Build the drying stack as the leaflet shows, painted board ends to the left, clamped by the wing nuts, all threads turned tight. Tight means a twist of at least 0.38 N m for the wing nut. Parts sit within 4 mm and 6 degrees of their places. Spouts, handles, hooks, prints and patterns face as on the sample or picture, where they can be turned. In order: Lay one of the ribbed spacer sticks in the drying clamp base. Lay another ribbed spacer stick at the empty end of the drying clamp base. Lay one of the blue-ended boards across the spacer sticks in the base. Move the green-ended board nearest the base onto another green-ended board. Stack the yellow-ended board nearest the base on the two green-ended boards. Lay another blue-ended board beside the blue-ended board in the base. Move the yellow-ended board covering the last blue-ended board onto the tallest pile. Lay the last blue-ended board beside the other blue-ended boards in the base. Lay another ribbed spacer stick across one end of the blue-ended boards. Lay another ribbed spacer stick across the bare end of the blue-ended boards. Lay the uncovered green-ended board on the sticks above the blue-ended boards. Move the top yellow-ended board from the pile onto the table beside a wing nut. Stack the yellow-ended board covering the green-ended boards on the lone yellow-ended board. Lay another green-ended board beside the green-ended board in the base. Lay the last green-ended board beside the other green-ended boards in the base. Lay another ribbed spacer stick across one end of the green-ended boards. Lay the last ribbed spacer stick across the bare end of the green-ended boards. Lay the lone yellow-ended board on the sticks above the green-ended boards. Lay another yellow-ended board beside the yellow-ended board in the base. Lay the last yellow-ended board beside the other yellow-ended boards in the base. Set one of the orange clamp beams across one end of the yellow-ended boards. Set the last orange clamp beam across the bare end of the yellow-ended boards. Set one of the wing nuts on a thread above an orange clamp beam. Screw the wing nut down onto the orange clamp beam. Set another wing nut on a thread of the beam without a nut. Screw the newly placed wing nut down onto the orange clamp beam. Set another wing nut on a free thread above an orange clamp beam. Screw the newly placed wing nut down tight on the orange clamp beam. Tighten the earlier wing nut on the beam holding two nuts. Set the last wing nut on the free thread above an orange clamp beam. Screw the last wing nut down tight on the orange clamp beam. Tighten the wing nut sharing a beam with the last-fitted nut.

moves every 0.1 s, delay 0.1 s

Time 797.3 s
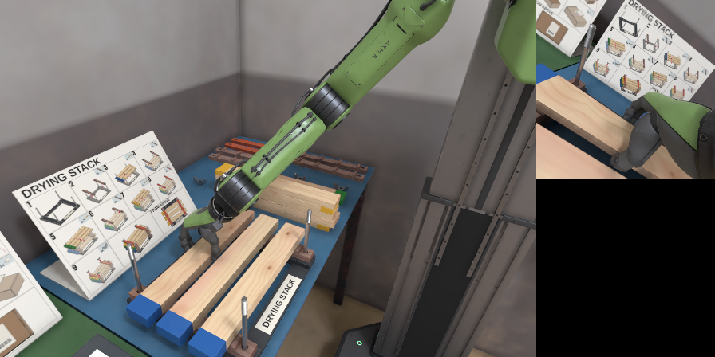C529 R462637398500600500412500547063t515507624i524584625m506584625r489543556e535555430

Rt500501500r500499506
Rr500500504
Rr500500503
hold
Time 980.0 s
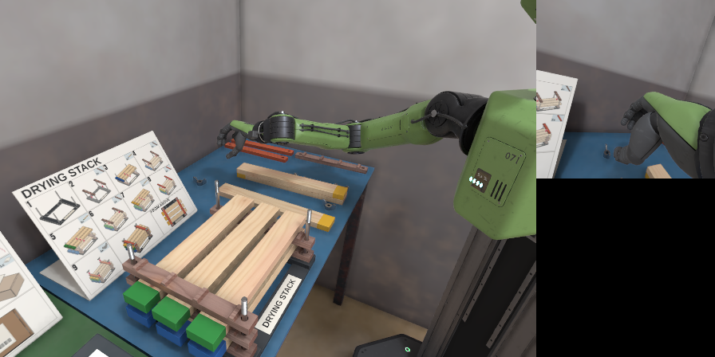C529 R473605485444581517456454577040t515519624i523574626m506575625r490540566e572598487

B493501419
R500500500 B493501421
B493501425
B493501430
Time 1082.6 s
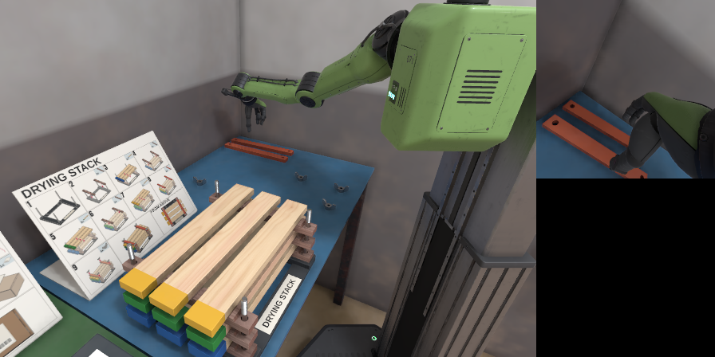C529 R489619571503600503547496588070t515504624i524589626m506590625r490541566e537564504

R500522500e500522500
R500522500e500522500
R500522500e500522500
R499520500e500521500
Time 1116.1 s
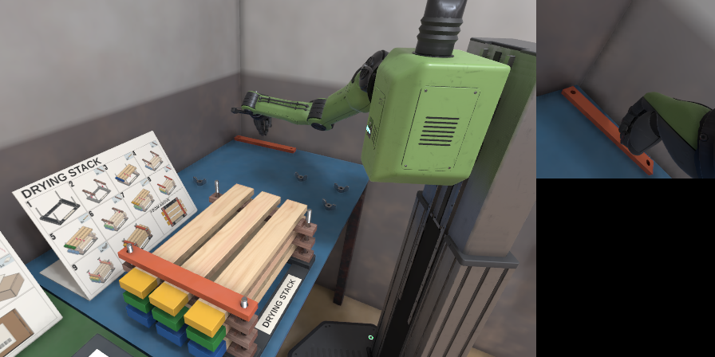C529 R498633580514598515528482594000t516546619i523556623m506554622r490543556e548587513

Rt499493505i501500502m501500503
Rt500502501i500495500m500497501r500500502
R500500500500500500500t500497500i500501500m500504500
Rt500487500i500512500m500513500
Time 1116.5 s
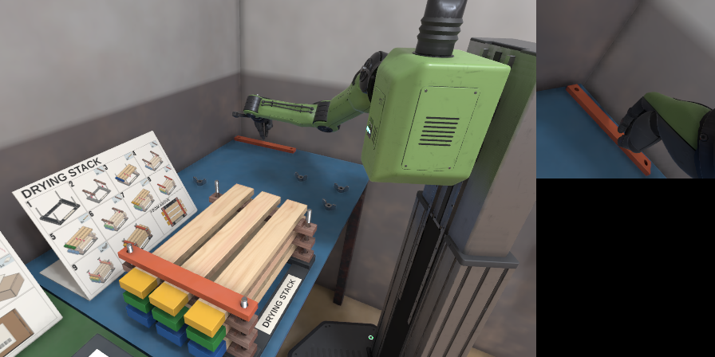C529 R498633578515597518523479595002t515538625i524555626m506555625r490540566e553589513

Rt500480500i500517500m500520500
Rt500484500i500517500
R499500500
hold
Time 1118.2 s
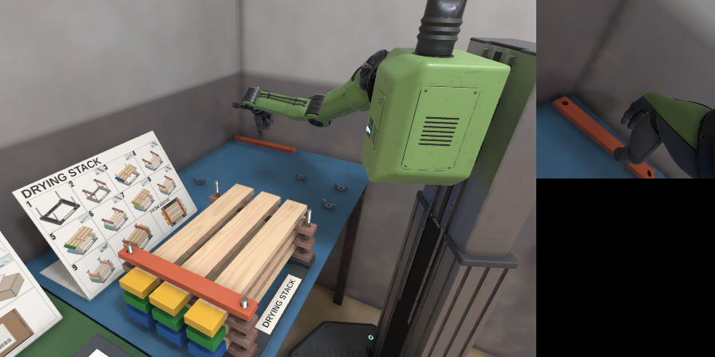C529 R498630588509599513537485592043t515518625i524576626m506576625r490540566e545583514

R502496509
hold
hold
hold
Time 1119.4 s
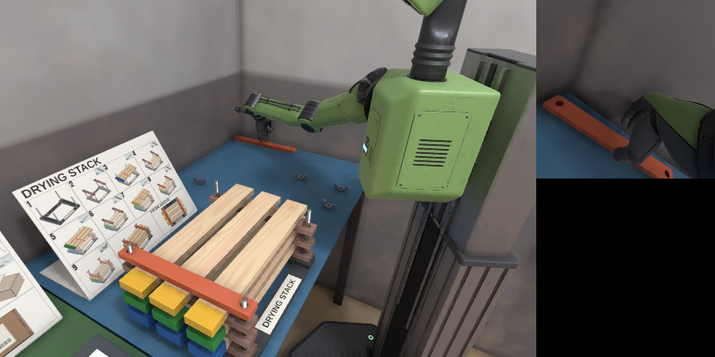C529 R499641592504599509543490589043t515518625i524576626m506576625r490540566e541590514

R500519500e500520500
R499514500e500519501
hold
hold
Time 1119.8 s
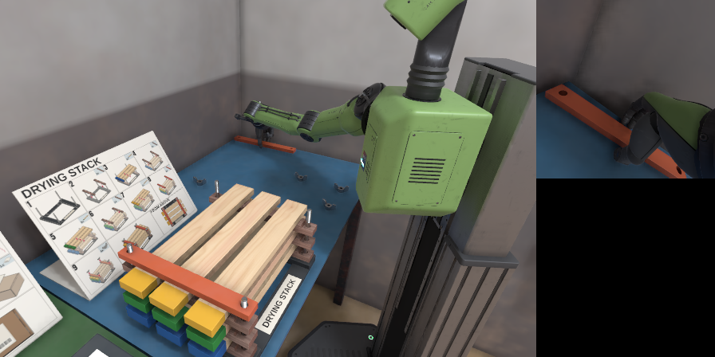C529 R499648592504599510544489589043t514518624i524576626m506576625r490540566e541599515

hold
hold
hold
Rt500505500i500495500m500495500
Rt500506500i500494500
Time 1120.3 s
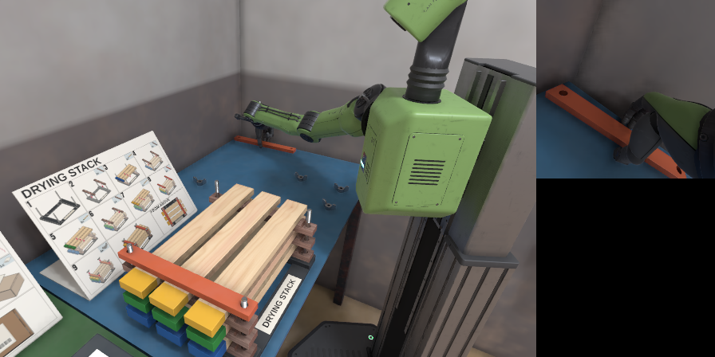C529 R499648592504599509544490589043t515518624i524576626m506576625r490540566e541599515

Ri500494500m500495500
Rt500505500i500499500m500500499
R501501500t500505500m500501500
Rt500505500m500502500
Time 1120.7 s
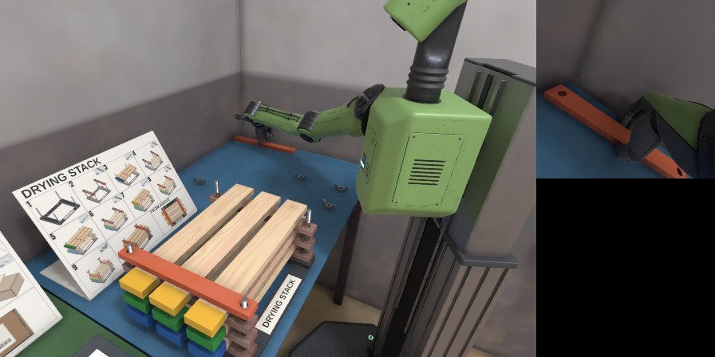C529 R499648592504599509544490589033t515524625i524571626m506572625r490540566e541599515

Rt500505500
Rt500501500i500498500m500499500
Rt501507498i500495499m500496499r500500499
Rt501514496i499491498m500493498r500500497
Rt502522493i499488497m499490497
Rt502522493r500500497
Rt502522493i499488497m499490497r500500497
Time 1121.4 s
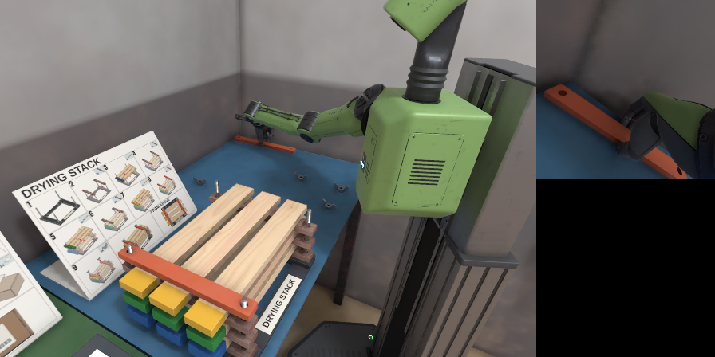C529 R499648592505599509544490589027t515528624i524570625m506570625r490540563e541599515

hold
Rr500500497
hold
Rr500501497
R500499500
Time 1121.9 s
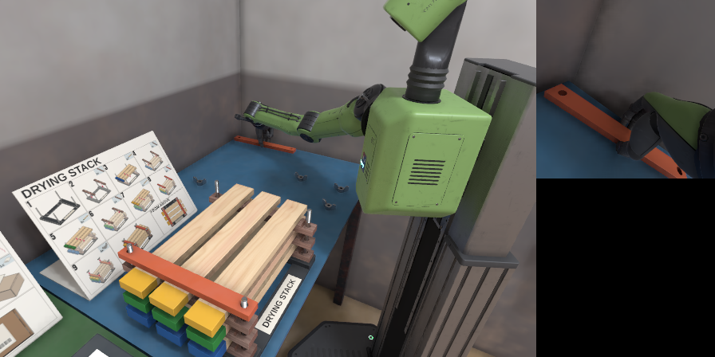C529 R499648592505599509544489589026t515529624i524570625m506570625r490540559e541599515

R500490500
R501481499501500498500r500501498
R505474496503500496500
R510472491505500494500
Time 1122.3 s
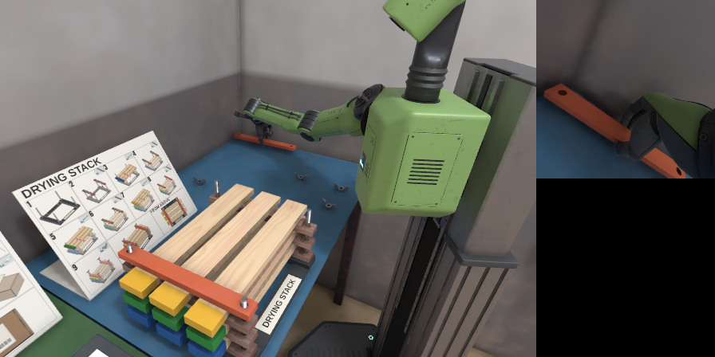C529 R499644592507599510543488589026t515528624i524569625m506570625r490542557e542598515

R515474486507498491500
R517478482509496489500
R516481479511493489500
R513482476512491490500
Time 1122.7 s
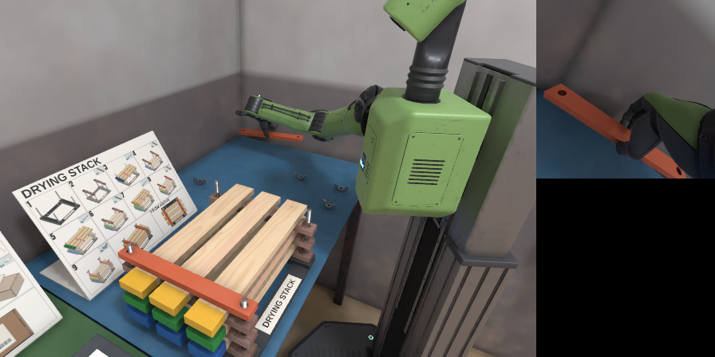C529 R506634586519595522537472589026t515528624i524569625m506570625r490542556e551600518

R508484476512488492500
R503485477511486493500
R497487478509484494500
R492488479508483496500
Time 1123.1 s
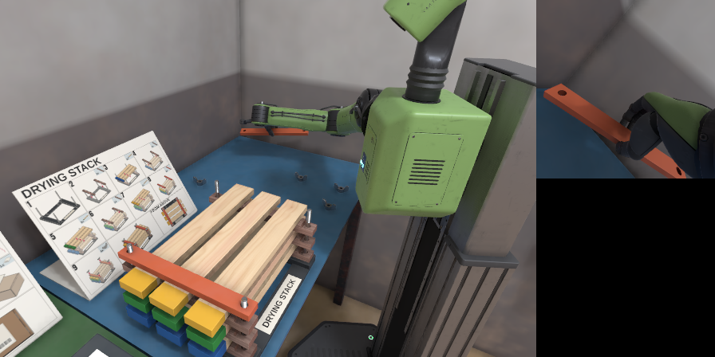C529 R508627577524587543515453587026t515528624i524569625m506569625r490542556e565597522

R488489480507483497500
R486490480505482498500
R483491480504482499500
R480491480503481499500
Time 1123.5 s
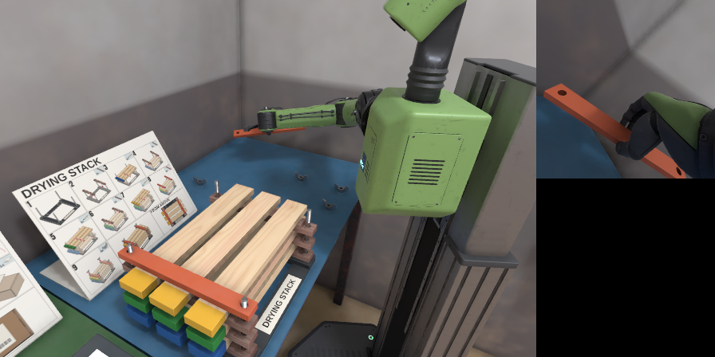C529 R503623569514582556490445583026t515528624i524569625m506569625r490542556e572590525

R478491480503481499500
R477491479502481500500
R476492478501481500500
R475493477501481500500
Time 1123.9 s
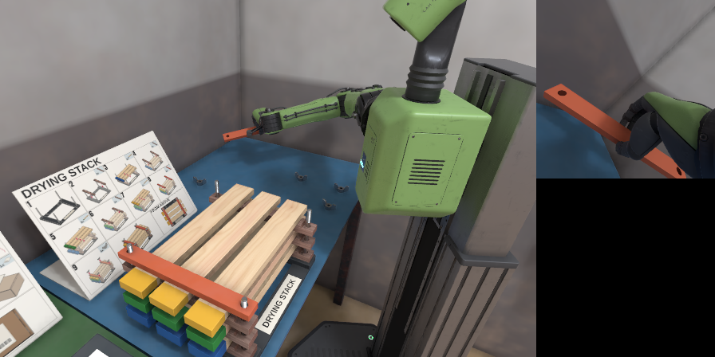C529 R492619561498579561467442574026t515528624i524569625m506569625r490542556e574581527

R475493477500481500500
R474493476500481500500
R474493475500480500500
R475493475499480500500
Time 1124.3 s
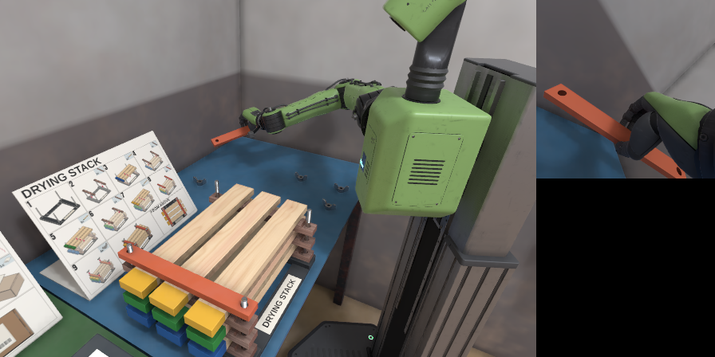C529 R481617551481579558447442562026t515528624i524569625m506569625r490542556e572574529

R475493474499481500500
R476493473498481499500
R477493473498481499500e492483500
R478492472498481499500e489475500
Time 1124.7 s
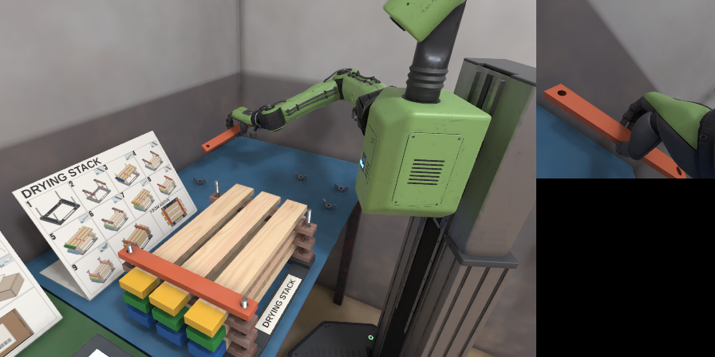C529 R469614540466580549431443545026t515528624i524569625m506569625r490542556e570566530

R478491471498480499500
R480492471498481498500
R482491473498481498500
R483491472498481498500
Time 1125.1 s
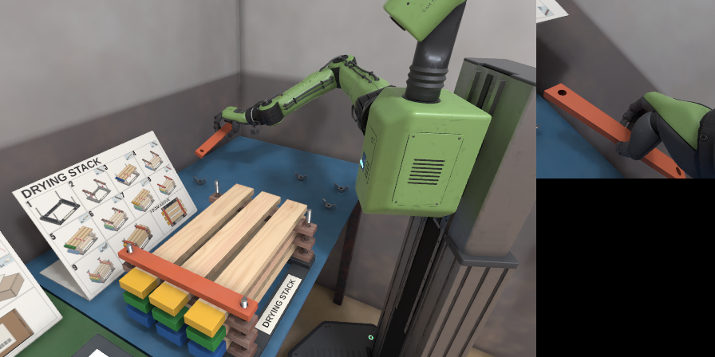C529 R460611528456582536419446525026t515528624i524569625m506569625r490542556e565555529

R485490473497481497500
R487490473497481496500
R489489473497481496500
R491488474498481496500
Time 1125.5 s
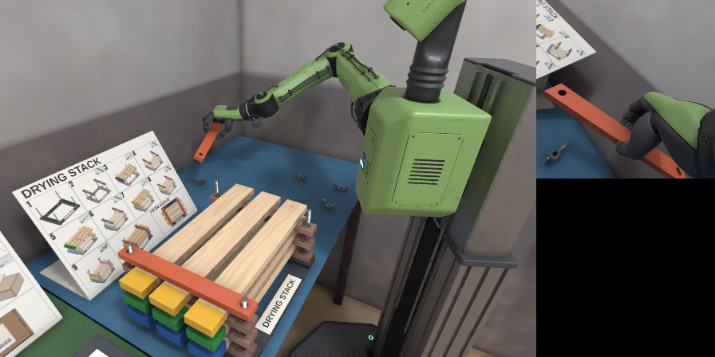C529 R453608516452586519413451503026t515528624i524569625m506569625r490542556e560545528

R493487476498482495500
R495486477497482494500
R498486478497482492500
R500485480497483492500
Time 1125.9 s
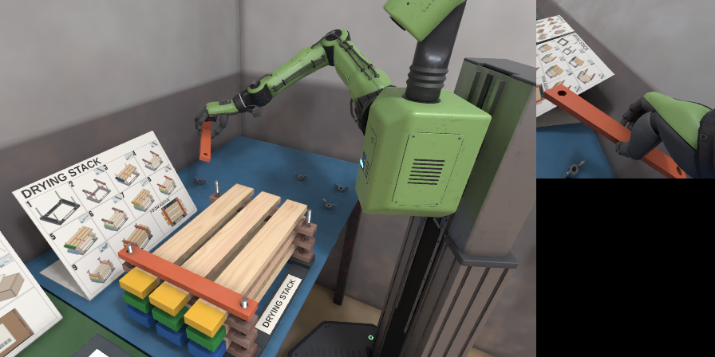C529 R451603506456590505411457483026t515528624i524569625m506569625r490542556e556536525

R502485481497484491500
R504484483498485489500
R506484485498485488500i498488497m501491497r500501500
R509485487498487487500
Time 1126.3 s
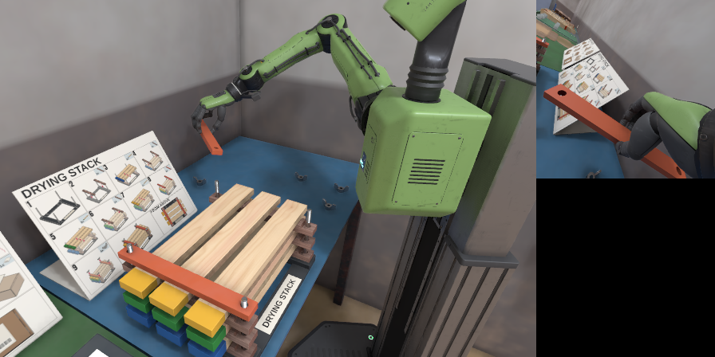C529 R452597497472596491413471460026t515528624i524569625m506569625r490542556e550525519

R509488490498491487500
R507492494498494489500e489488488
R504496497499497494500
hold
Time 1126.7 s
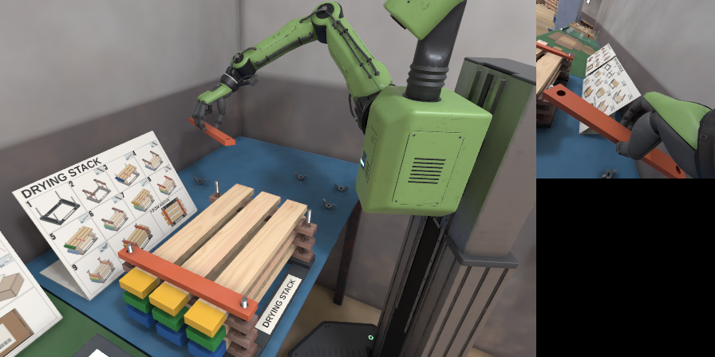C529 R456593493490598485415484450026t515528624i524569625m507569625r490543556e545517513

hold
R501499499
B499500501
B494500507
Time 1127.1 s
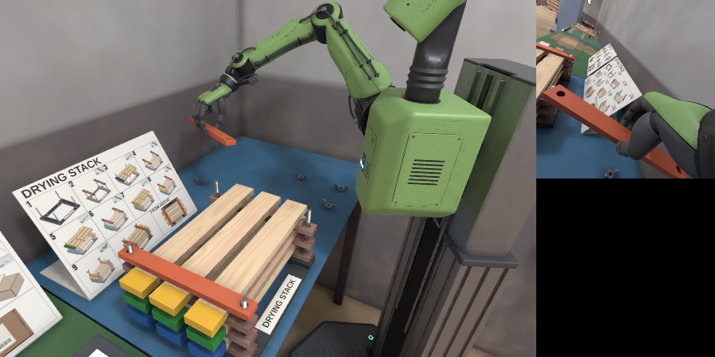C529 R456593493491598485415484450026t515528624i524569625m507570625r490543556e544517513

B484500519
B471499534
R503496498 B459498548
B450497558
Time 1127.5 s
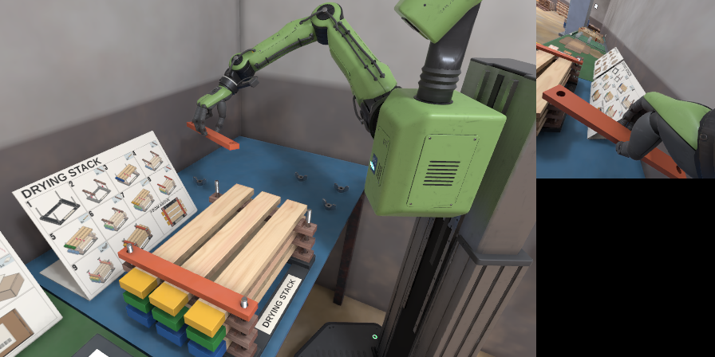C529 R458594483492598484419485444026t515528624i524569625m507569625r490543556e545517510

R502497498 B443497564
B438496570
B435496575
B435495575
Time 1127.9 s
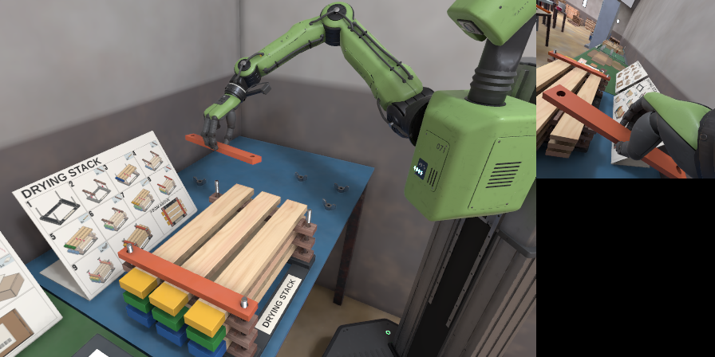C529 R470593457495598483432485429026t515528624i524569625m507570625r490543556e549517501

B437496572
B441496567
B448497559
B456497550
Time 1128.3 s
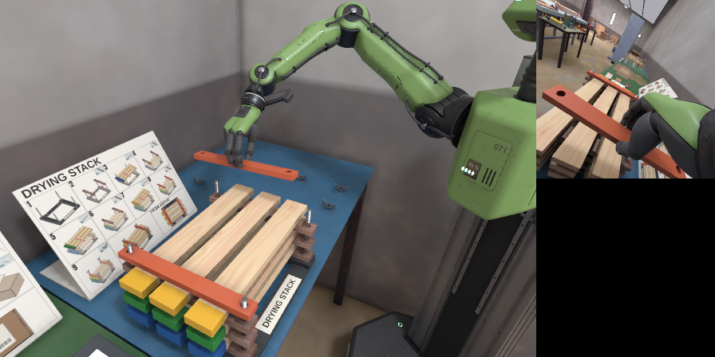C529 R488593432499598483448485416026t515528624i524569625m507570625r490543556e555517492

B466498538
B478499524
R498500501 B490499509
hold
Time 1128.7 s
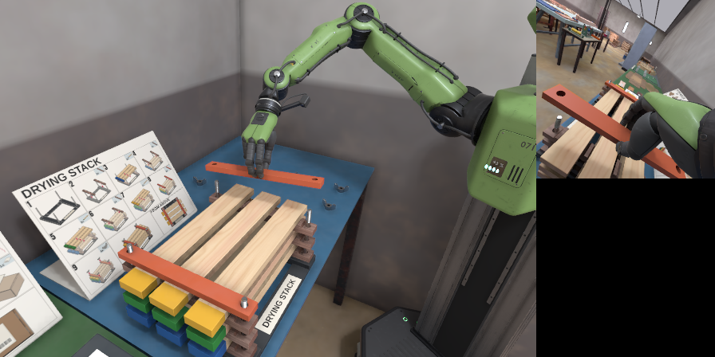C529 R498593422500598483457484411026t515528624i524569625m507570625r490543556e560517487

hold
hold
hold
hold
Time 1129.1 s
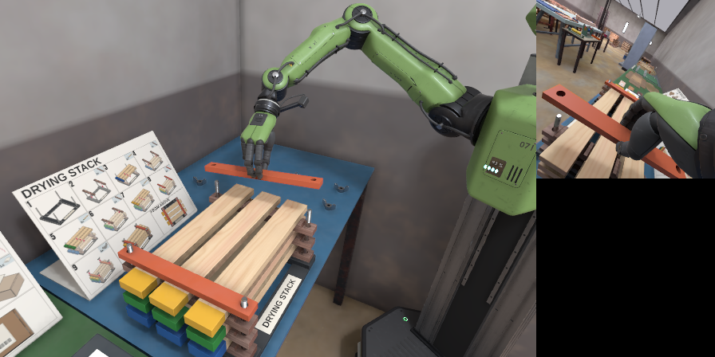C529 R497593422501598482457484411026t515528624i524569625m507570625r490543556e560517488

hold
hold
R500497500
R501493500e500494500
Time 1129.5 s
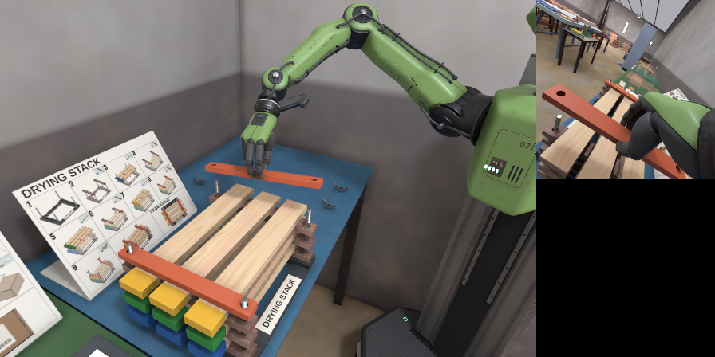C529 R498593422501598482457484411026t515528624i524569625m507570625r490543556e560517488

R501488500e500489500
R501488500t504522493m499491496e500489500
hold
hold
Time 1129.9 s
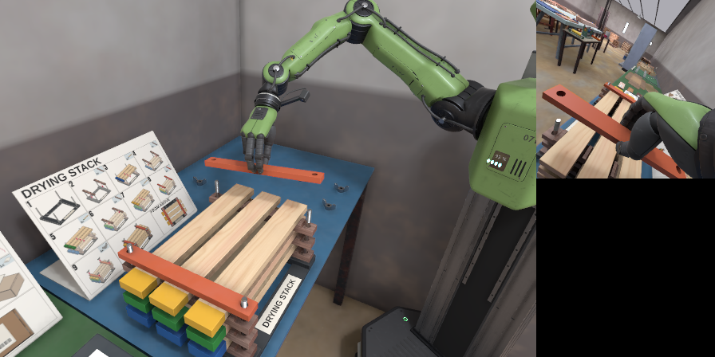C529 R498589422501598482457484411026t515528624i524569625m507569625r490543556e560514488

hold
hold
hold
R500507499499502502500
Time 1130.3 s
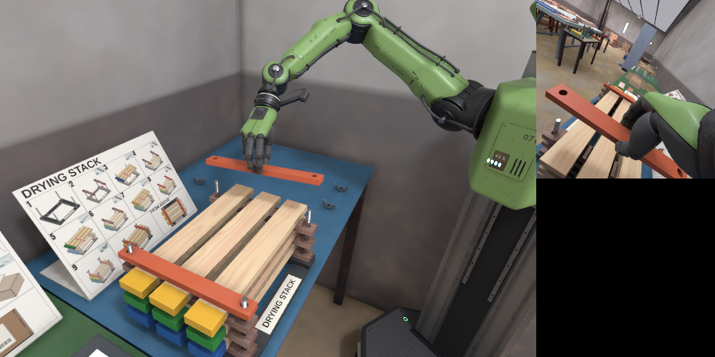C529 R498590422501598482457484411026t516528624i524569625m507569624r490543556e560514488

R500518498499504504500
R501526499502505504500
R501526499504504503500
R501521498505502502500t501522493m499492497
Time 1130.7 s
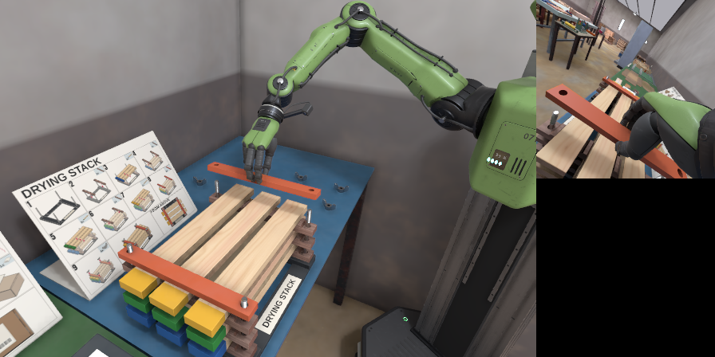C529 R497598422495599484453484413026t516528624i524569625m507569624r490543556e559516489

R501514497505501501500
R500505498
hold
hold
